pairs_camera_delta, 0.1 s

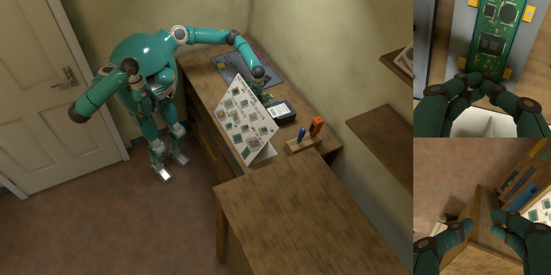R -243 -111 1364, 23 69 69, 50 -69 52, 22, tips 0 -20 145, 12 19 146, -12 19 147. L 290 -223 1890, 3 57 82, 61 64 -47, 0, tips 0 7 145, 12 -8 147, -12 -3 145. Base. Camera 2275, -3 -58 -82

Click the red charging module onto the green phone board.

R: position x=+0 y=-1 z=-1 rotation rx=-0.1 ry=+0.1 rz=+0.0 grip=+1 thumb thumb_x=+0 thumb_y=+0 thumb_z=+0 index index_x=+0 index_y=-1 index_z=+0 middle middle_x=+0 middle_y=+0 middle_z=+0 | L: position x=+0 y=-1 z=-1 rotation rx=-0.2 ry=-0.2 rz=+0.1 thumb thumb_x=+0 thumb_y=-4 thumb_z=-2 index index_x=+0 index_y=+5 index_z=-2 middle middle_x=+0 middle_y=+1 middle_z=+0 | base forward=+0 left=+0 turn_left=+0.0
